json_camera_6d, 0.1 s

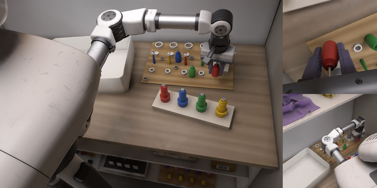R 289 -89 895, 17 60 78, -90 -23 38, 28. Base. Camera 800, -16 -60 -78
{"arm": {"position": [0.289, -0.089, 0.895], "rotation": [-0.403, 0.766, -0.501, -0.899, -0.228, 0.375], "gripper": 0.028}, "base": [0.000, 0.000, 0.000]}

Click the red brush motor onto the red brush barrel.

{"arm": {"position": [0.234, -0.084, 0.883], "rotation": [-0.405, 0.761, -0.507, -0.899, -0.230, 0.372], "gripper": 0.000}, "base": [0.000, 0.000, 0.000]}
